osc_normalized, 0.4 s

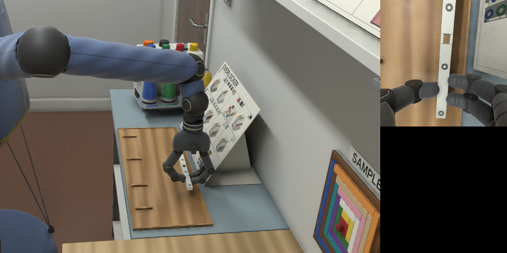R 804 -381 39, 0 0 -100, 98 19 0, 10, tips 0 -18 158, 15 15 160, -15 15 159. Base. Camera 786 -1751 905, 1 90 -45, 100 3 8

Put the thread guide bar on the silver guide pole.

[0.004, 0.000, 0.007, 0.000, 0.000, 0.000, 1.00, 0.000, -0.008, 0.007, 0.000, 0.006, 0.007, 0.000, 0.006, 0.000, 0.000, 0.000, 0.000]
